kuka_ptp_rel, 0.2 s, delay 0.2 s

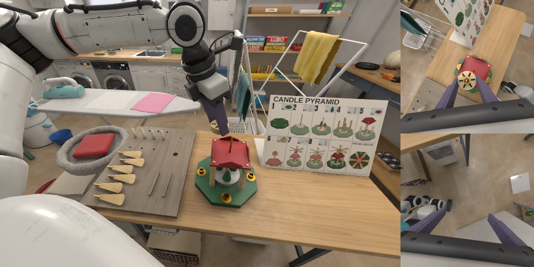R joints 50 124 -57 133 -75 75 -167, 222 -458 132, 0 0 -100, 1 -100 0, 128. L joints 126 51 -106 111 106 -76 26, 473 182 257, 29 -17 -94, -54 -84 -1, 53. Torso joints 390. Base. Head 31 39. Camera 143 44 511, 66 40 -63, 52 -85 0

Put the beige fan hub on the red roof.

R: PTP_REL {A1 0.00, A2 -0.02, A3 -0.07, A4 -0.08, A5 -0.01, A6 -0.03, A7 -0.08}
L: PTP_REL {A1 -0.45, A2 -1.33, A3 0.21, A4 -0.67, A5 -0.18, A6 0.27, A7 0.66}
L: GRIP(42.6)
